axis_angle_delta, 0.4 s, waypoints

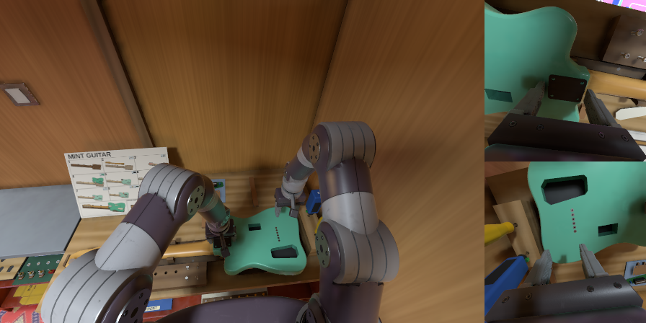R 436 -217 161, 1 0 -100, 0 100 0, 54. L 392 29 86, 13 -1 -99, 1 100 -1, 76. Base. Camera 24 -9 843, 71 -7 -70, -10 -99 0

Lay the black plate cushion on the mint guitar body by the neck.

right position: 0.0 0.0 0.0
left position: 1.7 0.3 2.3; rotation: 0.28 -0.64 0.72 0.3; gripper: 7.6
base: 0.0 0.0 0.0
